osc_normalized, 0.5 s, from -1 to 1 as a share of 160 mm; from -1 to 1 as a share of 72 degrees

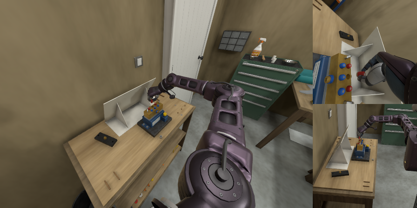R 481 -459 218, 33 -14 -93, 64 76 12, 4, tips 14 26 105, 14 50 105, 6 37 56, -8 35 49, -18 34 45. Base. Head -49 39. Camera 105 -69 631, 50 -58 -64, -76 -65 0

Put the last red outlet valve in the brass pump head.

[-0.012, -0.014, -0.120, 0.000, 0.000, 0.000, 1.00, 0.000, 0.000, 0.000, 0.000, 0.000, 0.000, 0.000, 0.000, 0.000, 0.000, 0.000, 0.000, 0.000, 0.000, 0.000, 0.000, 0.000, 0.000, 0.000, 0.000]
